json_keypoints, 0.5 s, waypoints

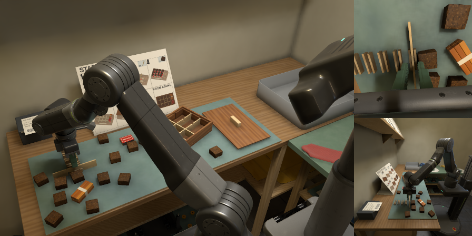R 589 279 905, -1 0 -100, -100 0 1, 18. Base. Camera -312 363 1741, 69 -40 -60, -48 -88 2
{"arm": {"points": [589.7, 279.6, 1025.3, 607.8, 279.1, 905.2, 569.9, 279.2, 905.4]}, "base": [0.0, 0.0, 0.000]}

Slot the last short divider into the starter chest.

{"arm": {"points": [589.5, 279.9, 1006.1, 607.7, 279.4, 886.0, 569.8, 279.6, 886.2]}}
